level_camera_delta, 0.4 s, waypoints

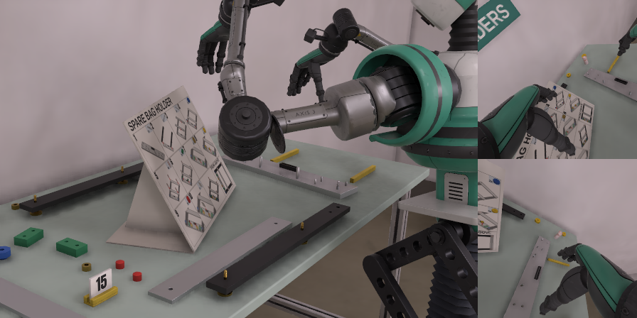R 192 324 1640, 0 100 0, -61 0 79, 96, tips 15 -12 123, 21 106 124, 4 106 125, -13 107 122, -28 104 102. L -17 240 1444, 7 100 5, 50 1 -87, 96, tips 15 12 123, 21 -106 124, 4 -106 125, -13 -107 122, -28 -104 102. Base. Camera 569, 1 30 96, 100 -4 0

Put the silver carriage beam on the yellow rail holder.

R500500500 L505481525495489505500
